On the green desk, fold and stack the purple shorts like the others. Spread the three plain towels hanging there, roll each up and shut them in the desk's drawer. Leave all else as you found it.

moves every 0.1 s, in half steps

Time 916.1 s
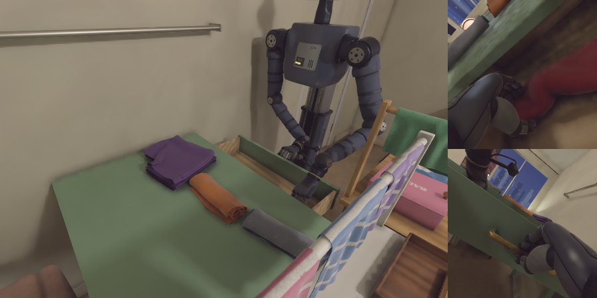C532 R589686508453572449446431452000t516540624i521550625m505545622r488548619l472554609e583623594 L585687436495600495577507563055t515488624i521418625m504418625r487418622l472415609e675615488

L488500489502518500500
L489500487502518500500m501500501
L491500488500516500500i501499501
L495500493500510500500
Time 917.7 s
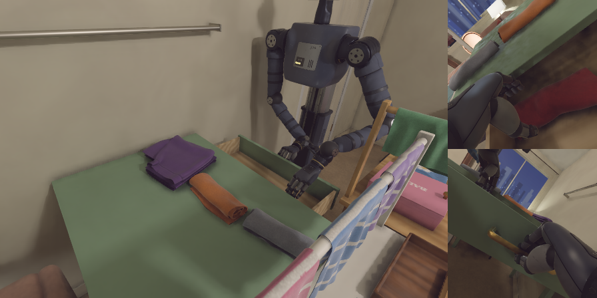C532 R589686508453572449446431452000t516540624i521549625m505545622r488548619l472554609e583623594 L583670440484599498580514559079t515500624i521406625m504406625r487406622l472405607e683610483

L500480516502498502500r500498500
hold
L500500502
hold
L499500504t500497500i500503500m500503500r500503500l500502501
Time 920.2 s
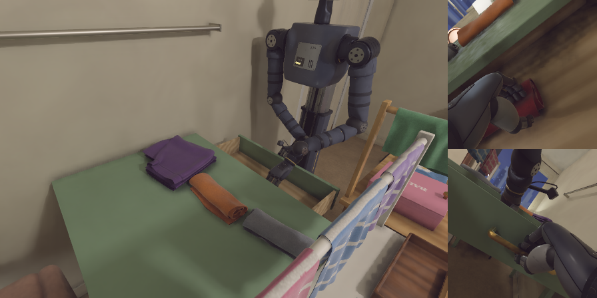C532 R589686508453572449446431452000t516540624i521549625m505545622r488548619l472554609e583623594 L564687468487599503580509559038t515480624i521427625m504426625r487425622l472423609e664621503

L490500491500494500500t500501500e487502495
L483500486500494500500e483500486
L480500481500494500500e480500479
L478500481500494500500e477502483
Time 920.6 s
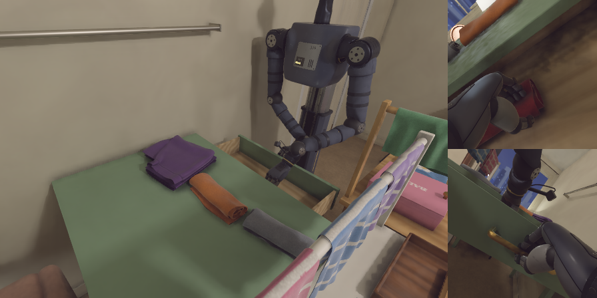C532 R589686508453572449446431452000t516540624i521549625m505545622r488548619l472554609e583622594 L560687465487599503577509563040t515481624i521426625m504426625r487426622l472423609e661621501

L487500487r500499500
hold
hold
L502486500500500502500
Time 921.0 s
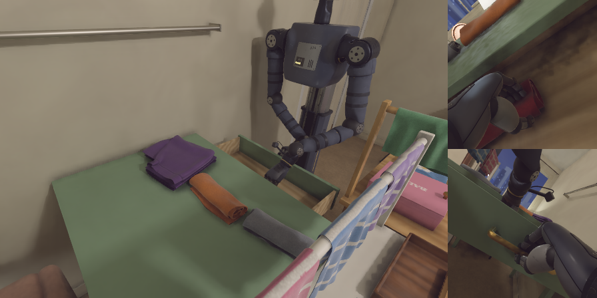C532 R589686508453572449446431452000t516540624i521549625m505545622r488548619l472554609e583622594 L559687463487599502577509564040t515481624i521426625m504426625r487425622l472423609e659621500

L502472498
L504464499500500502500
L509462498498500502500t500503500i500497500m500497500r500497500l500497500
L515458495
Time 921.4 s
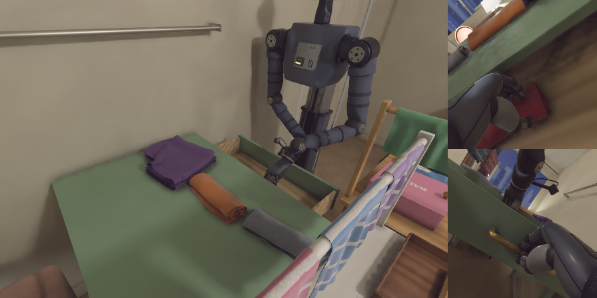C532 R589686508453572449446431452000t516540624i521549625m505545622r488547619l472554609e583622594 L560680463485599501576510564041t515481624i521425625m504425625r487424622l472422609e662621500

L518452492t500504500i500496500m500496500r500497500l500496500
L525448489t500505500i500495500m500496500r500496500l500496500
L532446487
L530446484t500506500i500495500m500495500r500494500l500495500
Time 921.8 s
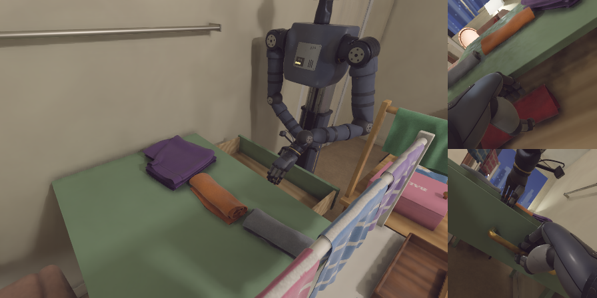C532 R589686508453572449446431452000t516540624i521549625m505545622r488547619l472554609e583622594 L565668460485599501576511564052t515486624i521420625m504420625r487420622l472417609e669619497

L527448482t500503500i500497500m500497500r500497500l500497500
L521452480t500506500i500494500m500494500r500494500l501496500
L515454479502500498500t500503500i500497500m500497500r500497500l500497500
L513458480t500507500i500494500m500493500r500493500l500496499
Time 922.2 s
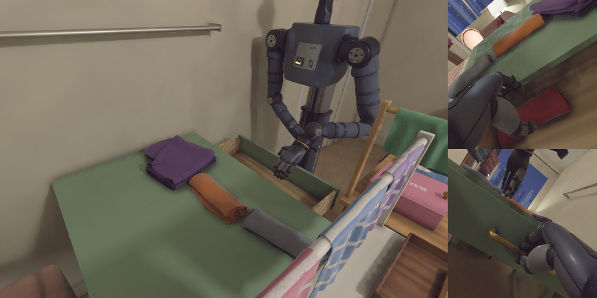C532 R589686508453572449446431452000t516540624i521549625m505545622r488547619l472554609e583622594 L570657456486599502576510564063t515492624i521414625m504414625r487414622l473412609e674616492

L511458478502500498500t500504500i500497500m500496500r500497500l500497499
L509460477t500507500i500493500m500493500r500493500l500494498
L505462477500500498500t500504500i500496500m500496500r500496500l500496499
L503464476501500496500t500506500i500493500m500494500r500493500l500494498
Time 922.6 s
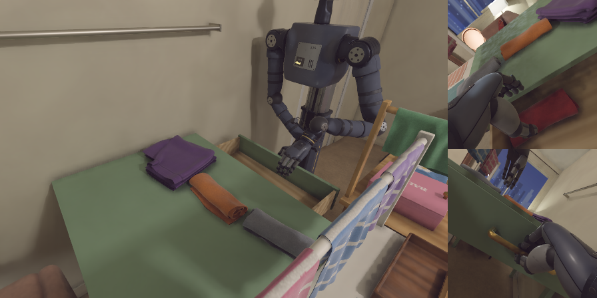C532 R589686508453572449446431452000t516540624i521549625m505545622r488547619l472554609e583622594 L572649451487599503576508564076t515499625i521407625m504407625r487407622l473406607e675614486

L501466478i500496500r500496500
L501480486
hold
L500500500
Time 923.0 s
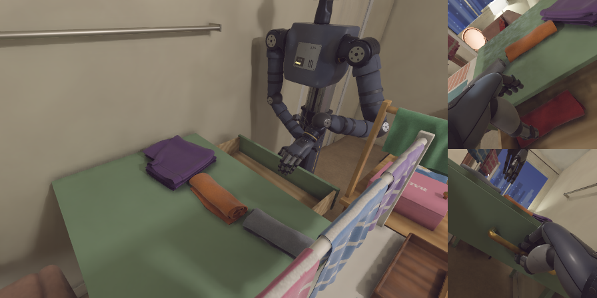C532 R589686508453572449446431452000t516540624i521549625m505545622r488547619l472554609e583622594 L572644448488599503577507564084t515503625i521404625m504404625r487403622l473404606e674613482

hold
hold
Rt505531485i498479490m500496498r500497498 Le492510519
Le480522543
Le473526555
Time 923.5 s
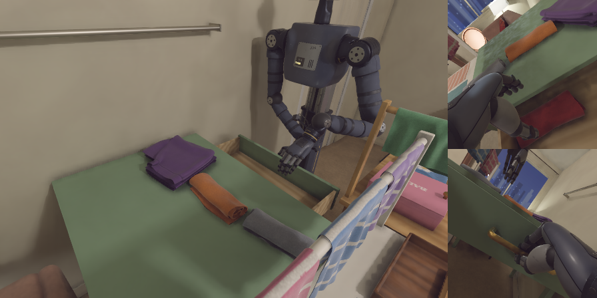C532 R589686508453572449446431452000t516540624i520550625m504544622r488547619l472554609e583623594 L572644448488599503577507564084t515503625i521404625m504404625r487403622l473404606e671616486

L500500500500500500500e468524558
Le464522557
Le472514543
hold
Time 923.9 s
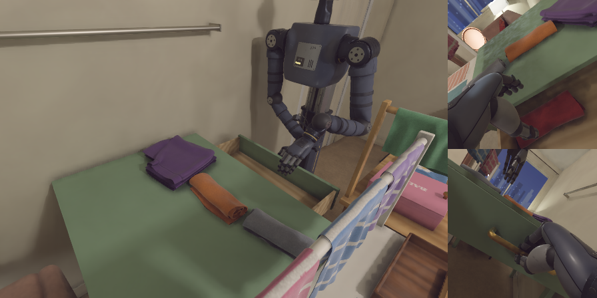C532 R589686508453572449446431453000t516540624i520550625m504544622r488547619l472554609e583622594 L572644448488599503577507564084t515503625i521404625m504404625r487403622l473404606e665620498

hold
hold
Rt504525489i499484492m501497498r501499499l501496499
Rt501509497i500494498m500499499r500499500l501499500 L502498502
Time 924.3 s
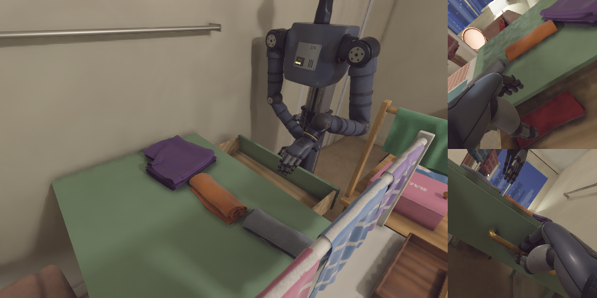C532 R589686508453572449446431453000t516539624i521550625m504544622r488547619l472554609e583622594 L572644448488599503577507564084t515503625i521404625m504404625r487403622l473404606e664620498

Rt500499500i499501500m500501500r500501500l500501500
Ri499501500
Rt500498500i499503500m500502500r500502500l500501499
R502502502500502500500t500501500i500499500m500501500r500500499
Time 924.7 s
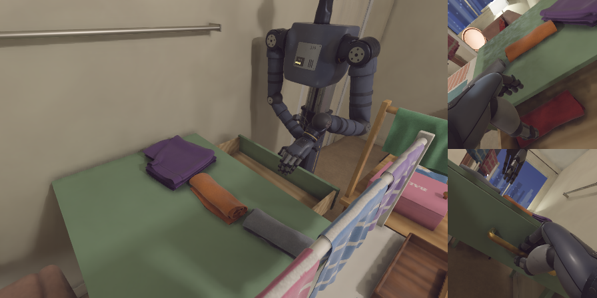C532 R589686508453572449445430453000t515536624i520553626m504546622r488549619l472555609e583622594 L572644448488599503577507564084t515503625i521404625m504404625r487403622l473404606e665620498

Rt500497499i500505500m499506500r499506500l500506500
Ri500508499m499508501r500505501l500503500
R500500502t500488500i500515498m500516502r499514502l500509500 L500498500
Rt500496501i501506499m500509502r500508502l500504500
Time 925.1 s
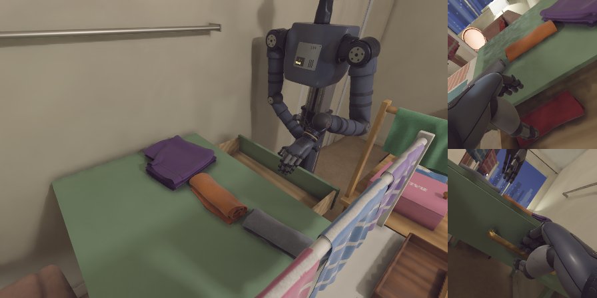C532 R589686508452572449445430453019t515528624i520564625m503560624r487561621l472564609e583622594 L572644448488599503577507564084t515503625i521404625m504404625r487403622l473404606e665620498

Rt500490501i501509500m501513502r500511501l500510501
R500498502t500492500i501508500m500512501r500511501l500511500
R506492508500500498500t500494500r500510500
R513484515i500504500m500505500r500506500l500505500
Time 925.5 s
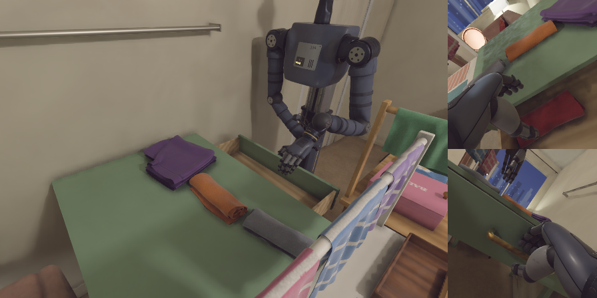C532 R590685509453572449445431453035t515522624i521572625m504571625r487571621l472574609e583622595 L572644448488599503577507564084t515503625i521404625m504404625r487403622l473404606e665620498

R516474520500500498500
R514468518502500498500 Lt500501500i500499500m500499500r500499500l499498499
R506464512506502493500 L500500498
R497458503511502488500 L501500494500498500500i500499500m500499500
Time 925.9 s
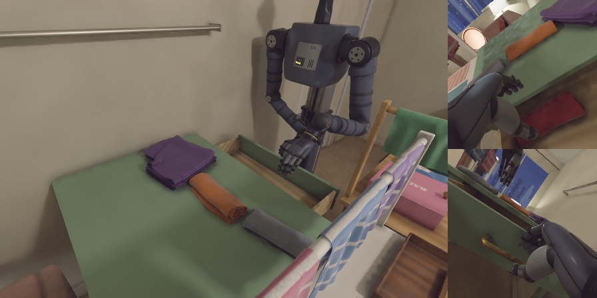C532 R592678513456576452441435451036t515522624i521572625m504572625r487573621l472575609e582622602 L572644448488599503576507564086t514504624i521403625m504403625r487402622l473404607e665620498

R492452498513500487500 L500498490
R491448496513500487500 L501498488t501501500m500499500r500499500
R487444493511502486500 L502498482500498500500
R485444493511502488500 L503498480
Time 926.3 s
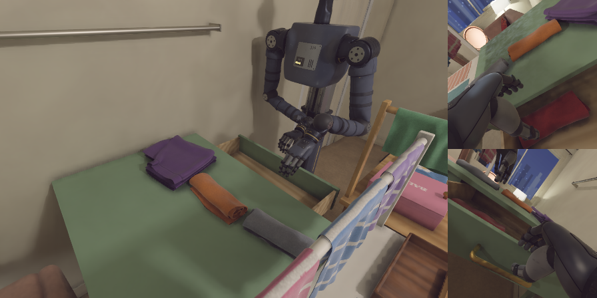C532 R590666512464585461435447446035t515522624i521572625m504572625r487573621l472575609e578622609 L573643444488599503575507565087t515505624i521402625m504402625r487402622l473404607e664620497

R491464496508500494500 L501498488
R497488497
hold
R500500500
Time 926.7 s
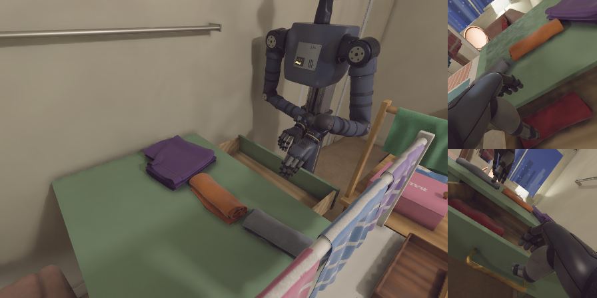C532 R590663511466586463434450444035t515522624i521572625m504572625r487573621l472575609e578622610 L573643443488599503575507565088t515505624i521402625m504402625r487402622l473404607e664620496

R497498497500500498500t500497500i500503500m500503500r500503500l500503500 L500500500t500501500i500499500m500499500r500499500l499496498
R479488485506500493500e483502492 L499500496
R459480472511500488500t500496500i500503500m500503500r500503500l500503500e474502486 L498498489500498498500t500501500i500498500m500498500r500498500
R450476466512500484500t500495500i500504500m500504500r500504500l500504500e477502484 L499498487
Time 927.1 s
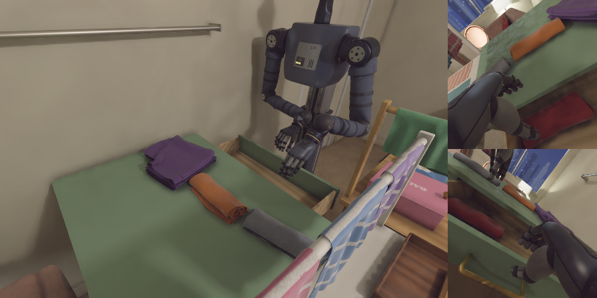C532 R584660507472590468431458442042t515518624i521576625m504575625r487576621l472578609e575622609 L573643442488599503575507566091t515506624i521400625m504401625r487400622l472403606e663620495

R450474466512500484500e478502481 L499500487t500501500l500496498
R450474466514500485500t500495500i500505500m500505500r500505500l500505500e477502474 L498498489500500498500
R449476464514500485500l500503500e478502468 L498496489500498498500t500501500i500499500m500499500r500499500
R447478463512500484500t500495500i500505500m500506500r500506500l500504500e477502464 L499498487
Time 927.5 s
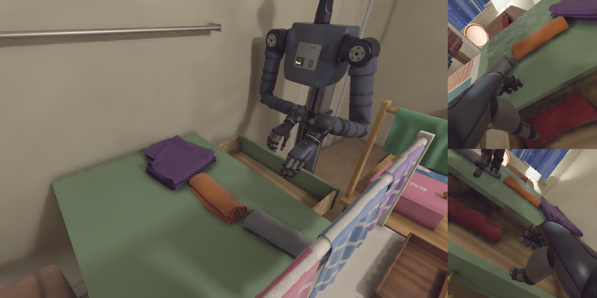C532 R573655500483596477426473438053t515513624i521581625m504581625r487581621l472584609e570622603 L572643439489599503574506567093t515507624i521399625m504400625r487399622l473401605e662619493

R447478463512500484500t500497500i500503500m500503500r500503500e474500461 L499498487498498498500t500501500i500498500m500498500r500498500l499498499
R447478463509500488500t500493500i500506500m500507500r500507500l500506499e474498459 L499498487t500501500i500499500
R447480463506500491500t500497500i500503500m500503500r500503500l500503500e474496463 L498498489t500501500i500499500m500498500l499497499
R445482463504500493500t500492500i500508500m500507500r500508500l500505499e472494463 L500498490l500498499
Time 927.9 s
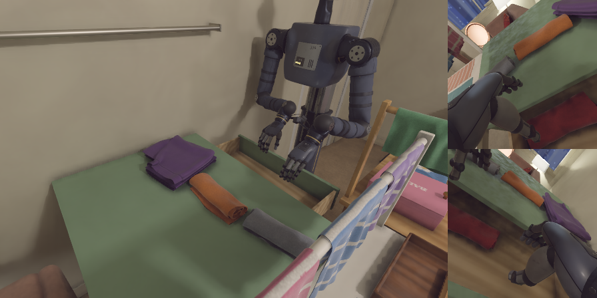C532 R561651492492598483424483437064t515507625i521586625m504587625r487587621l472590609e564622594 L572642437490600503574505567096t515508624i521397625m504398625r487398622l472399604e661619491

R445482461504500493500t500496500i500503500m500503500r500503500e470494460 L500498490t500501500i500499500r500498500l500498499
R443482460504500493500t500492500i500508500m500508500r500508500l500507497e468492460 L499498487500498500500m500499500
R441482460504500493500t500496500i500503500m500504500r500503500l500504498e468488460 L499498487t500502500i500499500m500498500l500499499
R441484460504500493500t500492500i500508500m500508500r500508500l500507497e469486458 L499496487
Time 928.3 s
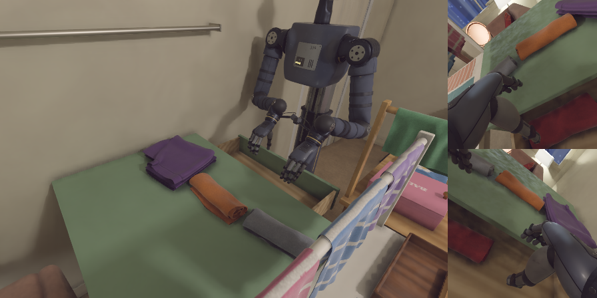C532 R549647483498599486424490436079t515500625i521594625m504594625r487594622l472595607e557620585 L572642434490600503573505568096t515510624i521397625m504396625r487396622l472399604e660619489

R447486463502500492500 L498496489
R468490478501500494500 L499498494
R489496493
hold
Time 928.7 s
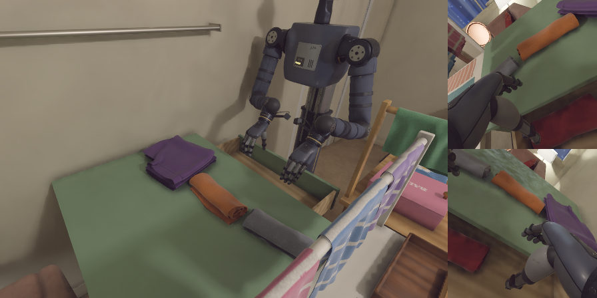C532 R543645479502599488423494436089t515494625i521599625m504599625r487600622l472600605e553618580 L572642433491600503574505568096t515511623i521396625m504396625r487396622l473400605e659619488

hold
hold
R500500500
Le491504512
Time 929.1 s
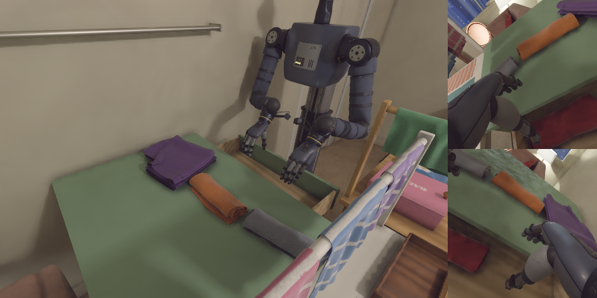C532 R543645479502599488423493436089t515494625i521599625m504599625r487600622l472600605e553618580 L572642433490600503574505568096t515511623i521396625m504396625r487396622l473400605e659619488

Le477510528
L500500502500498500500e469512536
Le475510527
L500500500500500500500
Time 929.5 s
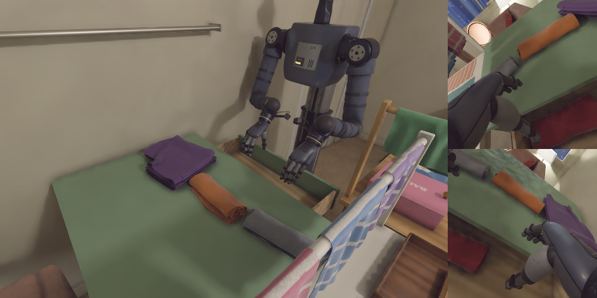C532 R543645479502599487423493436089t515494625i521599625m504599625r487600622l472600605e553618580 L572642433490599503573505568096t515511623i521396625m504396625r487396622l473400605e654621494

hold
hold
hold
hold
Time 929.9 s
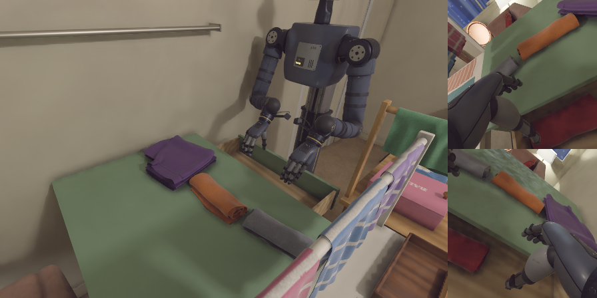C532 R543645479502599488423493436089t515494625i521599625m504599625r487600622l472600605e553618580 L572642433490599503573505568096t515511623i521396625m504396625r487396622l473400605e654621494

B501500500
B509500500
B524500500
B538500500
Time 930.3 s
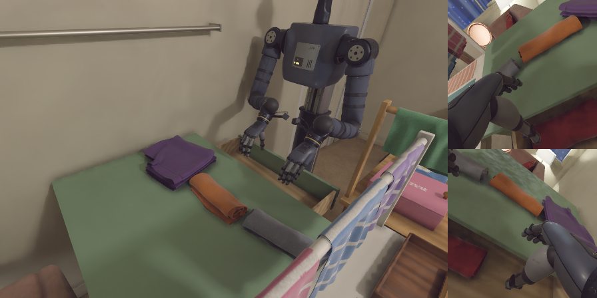C532 R539645475501599487424492436089t515494625i521599625m504599625r487600622l472600605e550618577 L567641429490599502573506568096t515511623i521396625m504396625r487396622l473400605e650621491

B548500500
B553500500
B554500500
B549500500
